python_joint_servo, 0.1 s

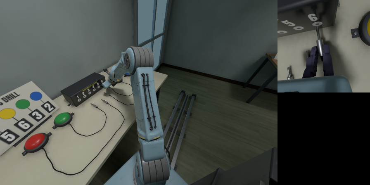R joints 34 35 19 98 30 23 106, 667 -151 49, 60 17 -78, 28 -96 0, 13. Torso joints 361. Base. Camera 2 127 557, 56 -51 -65, -68 -73 0
arm.servo_j([0.587, 0.615, 0.333, 1.714, 0.522, 0.393, 1.854])
arm.gripper.move(0.013)
torso.move(0.361)
base.move(0.000, 0.000, 0.000)

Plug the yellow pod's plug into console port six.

arm.servo_j([0.557, 0.629, 0.308, 1.680, 0.510, 0.407, 1.872])
arm.gripper.move(0.000)
